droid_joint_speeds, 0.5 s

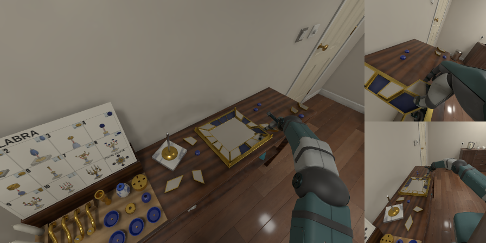R joints -32 67 45 24 38, 737 461 862, -2 42 -91, 100 4 0, 26, tips 15 17 124, 16 73 125, 7 44 63. Torso joints 561. Base. Head 57 46. Camera -15 241 1514, 38 59 -72, 84 -54 0

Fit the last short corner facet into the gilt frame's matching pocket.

[-0.06, -0.04, 0.11, -0.04, 0.18, 0.89, 0.000, 0.000, 0.000, 0.000, 0.000, 0.000, 0.000, 0.000, 0.000, 0.000, 0.000, 0.000, 0.000, 0.00, 0.00]
